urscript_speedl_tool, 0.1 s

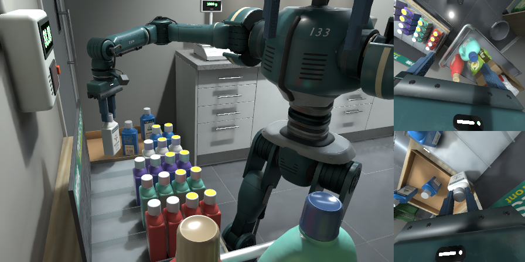R -274 360 875, -1 100 0, -37 0 -93, 26. L 151 49 423, 0 100 0, 67 0 -74, 110. Base. Camera 529, 1 42 91, 100 -1 0

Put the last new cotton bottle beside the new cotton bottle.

speedl(in_tool([0.199, 0.175, -0.004, 0.00, -0.03, -1.37]), a=5) # right
rq_move(216) # right
speedl(in_tool([0.000, 0.000, 0.000, 0.00, 0.00, 0.00]), a=5) # left
rq_move(0) # left
set_base([0.000, 0.000, 0.00])
